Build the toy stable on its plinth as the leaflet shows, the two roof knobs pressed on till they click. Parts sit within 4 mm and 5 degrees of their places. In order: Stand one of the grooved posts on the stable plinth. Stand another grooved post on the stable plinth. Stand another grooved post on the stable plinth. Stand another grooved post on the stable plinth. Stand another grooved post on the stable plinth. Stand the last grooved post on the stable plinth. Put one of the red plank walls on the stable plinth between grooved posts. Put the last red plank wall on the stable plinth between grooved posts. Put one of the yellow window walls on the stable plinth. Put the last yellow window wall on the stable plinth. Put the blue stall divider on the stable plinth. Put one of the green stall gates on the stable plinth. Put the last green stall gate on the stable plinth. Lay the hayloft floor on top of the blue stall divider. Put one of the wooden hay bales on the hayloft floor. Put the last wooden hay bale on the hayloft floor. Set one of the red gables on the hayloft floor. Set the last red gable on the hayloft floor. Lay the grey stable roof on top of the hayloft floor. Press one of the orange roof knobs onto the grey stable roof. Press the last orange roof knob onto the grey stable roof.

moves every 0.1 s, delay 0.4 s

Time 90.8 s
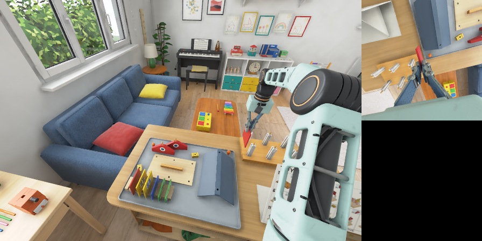C540 R591632392499600499403499522004e568541311

R505513502
R501506500
hold
hold
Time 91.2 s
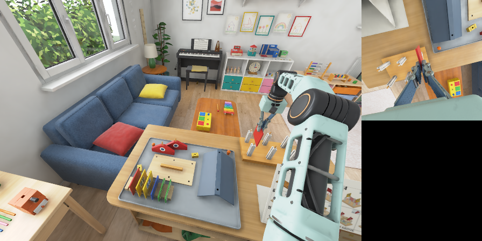C540 R607637396499600499403499522004e575554316

R500500500
hold
hold
B499498501
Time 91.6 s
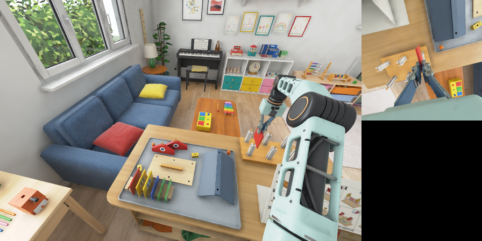C540 R609640397500600500403500522004e576556317

B499496502
B498494502
B498493503
B497491504
B497490504
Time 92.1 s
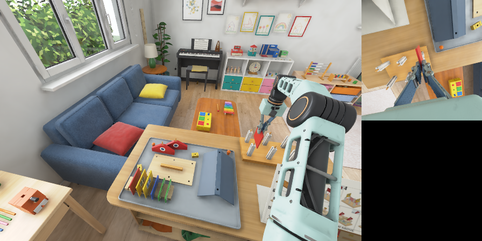C540 R609640397500600500403500523004e576556317

R500500500 B496488504
B496487505
B496485506
B495484507
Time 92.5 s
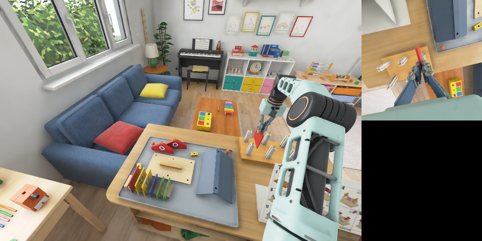C540 R609640397500600500403500523004e576556317

B495482507
B494481508
B494479508
B493478509
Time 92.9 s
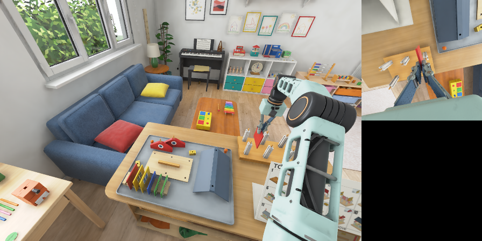C540 R609640397500600500403500523004e576556317

B493476509
B493475510
B493474511
B492473511
